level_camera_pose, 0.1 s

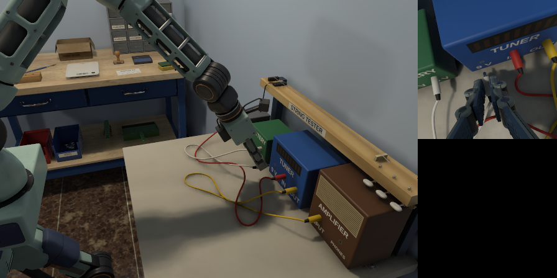R 143 504 695, 48 87 13, 26 0 -97, 10. Camera 1390, 0 53 85, 100 -1 0
R536626424548587513526500403010

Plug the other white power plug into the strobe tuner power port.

R538626424548587515529501404000
